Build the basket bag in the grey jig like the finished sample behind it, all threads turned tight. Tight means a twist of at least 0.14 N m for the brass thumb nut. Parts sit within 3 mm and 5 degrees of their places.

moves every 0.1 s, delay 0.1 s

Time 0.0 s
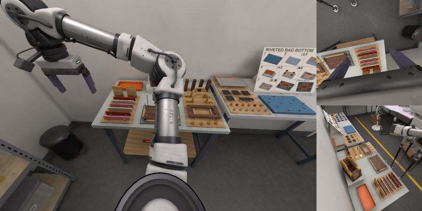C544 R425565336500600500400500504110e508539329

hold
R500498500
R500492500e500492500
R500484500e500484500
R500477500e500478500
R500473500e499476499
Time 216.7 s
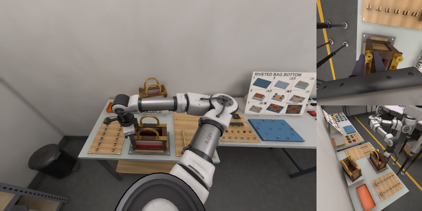C544 R467632326501600500450500586025e556572319

R500500500500440500500
R500500500500441500500
R500500500500441500500
R500500500500441500500
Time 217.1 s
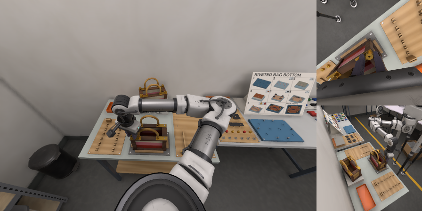C544 R466632326500600500405500531025e556574319

R500500500500440500500e500506500
R500500500500440500500
R500500500500441499500
R500499500500441499500
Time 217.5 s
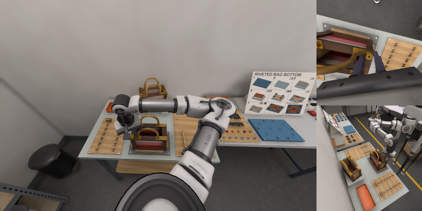C544 R466631326500600500414500450025e556575319

R500500500500444500485
R500500500499463500500
hold
R500500500500497500500
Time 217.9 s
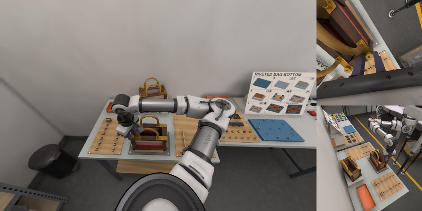C544 R466631326501600500460500408021e556575319

hold
hold
hold
hold
R500500500500523500500e500502500
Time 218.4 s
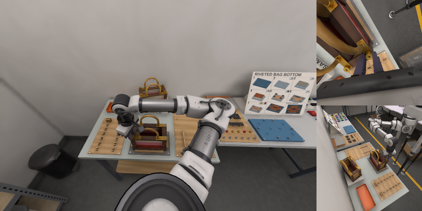C544 R466631326500600500461500408018e556576319

R500500500500547500500
R500500500500559500500
R500500500500559500500
R500500500500559500500e500498500
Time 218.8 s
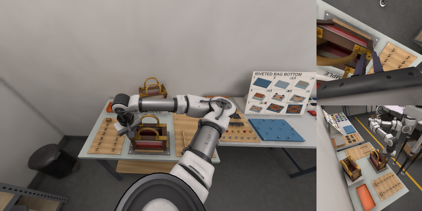C544 R466631326500600500410500457018e556574319

R500501500500559500500
R500501500500560500500
R500501500500560500500
R500501500500560500500e500496500
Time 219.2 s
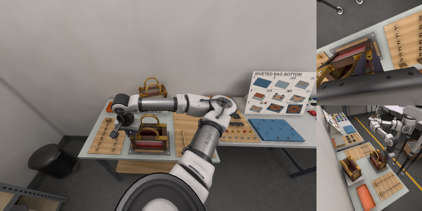C544 R466631326500600500404500528018e556573319

R500501500500559500500
R500501500500559500500e501500500
R501501500500559500500
R501501500500560500500
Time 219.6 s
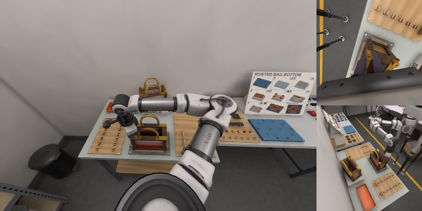C544 R466631326500600500456500590018e556572319

R501501500500560500500
R500501500500559500500
R500501500500559500500e499496500
R500501500500560500500
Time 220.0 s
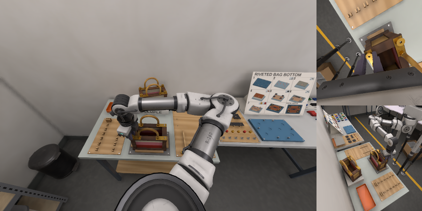C544 R466631326500600500537500593018e556570319

R500501500500560500500
R500501500500559500500
R500501500500559500500e499496500
R500501500500560500500
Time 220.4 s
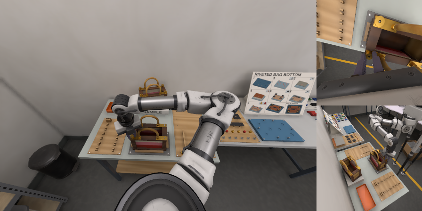C544 R466631326500600500594500535018e556567319

R500501500500560500500
R500501500500559500500
R500501500500559500500
R500501500500560500500e498496500
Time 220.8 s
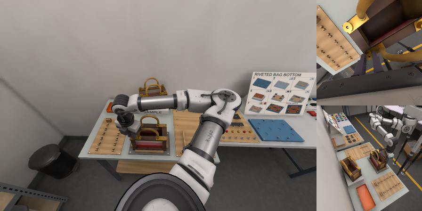C544 R466632326500600500583500445018e555564318

R500501500500556500510
R500501500500537500507
R500501500500512500500
R500501500500480500500
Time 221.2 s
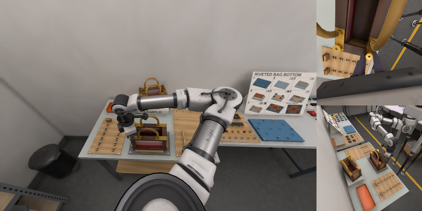C544 R466632326501600500544500410028e555563318

R500500500500455500500
R500500500500443500500
R500500500500441500500
R500500500500441500500
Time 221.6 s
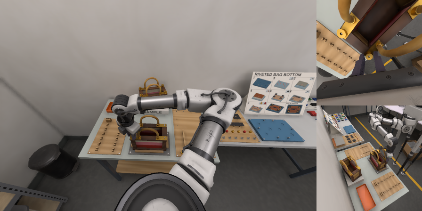C544 R466632326500600500592500460025e556565318

R500500500500440500500e500509501
R500500500500440500500
R500500500500440500500
R500499500500441500500
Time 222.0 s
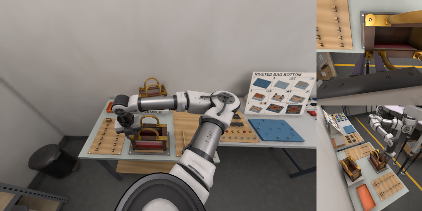C544 R466632326500600500595500532025e556567318

R500500500500441500500
R500500500500441500500
R500500500500440500500e499509501
R500500500500440500500
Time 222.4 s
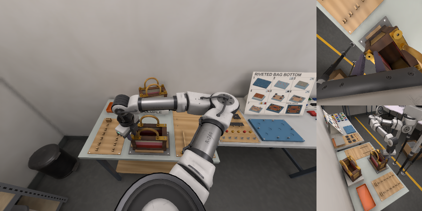C544 R466632326500600500540500592025e556569319

R500500500500441500500
R500500500500441500500
R500500500500441500500
R500500500500440500500
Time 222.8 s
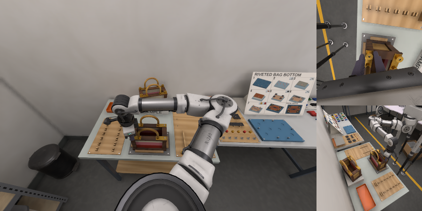C544 R466632326500600500459500591025e556572319

R500500500499440499500
R500500500500441499500e500506501
R500500500500441500500
R500500500500441500500
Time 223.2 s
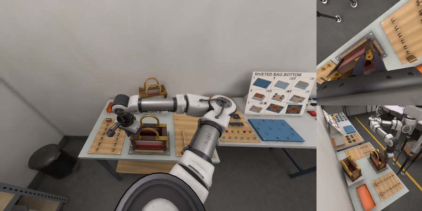C544 R466631326501600500402500521025e556573319

R500500500499440500500
R500501500499440500500
R500500500500441500500
R500500500500441500500
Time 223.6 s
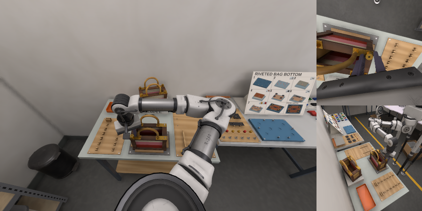C544 R466631326500600500414500450025e556574319

R500500499500444500485
R500500500500463500500
R500500500500484500500
hold
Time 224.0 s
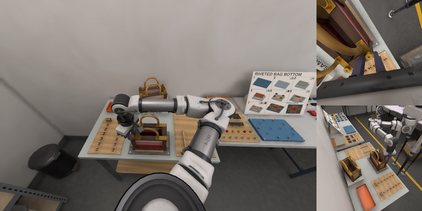C544 R466631326500600500461500408019e556575319

hold
hold
hold
R500500500500523500500
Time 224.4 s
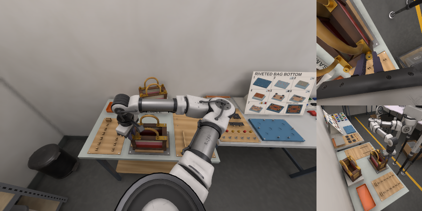C544 R466631326500600500461500408018e556575319

R500500500500547500500e500500500
R500500500500559500500
R500500500500559500500
R500500500500559500500
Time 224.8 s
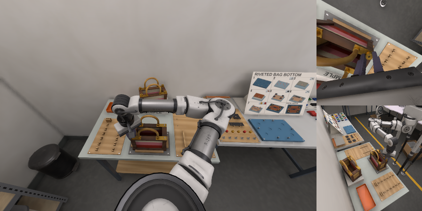C544 R466632326500600500415500447018e556576319

R500500500500559500500e499498500
R500500500500560500500
R500500500500560499500
R500500500500560499500
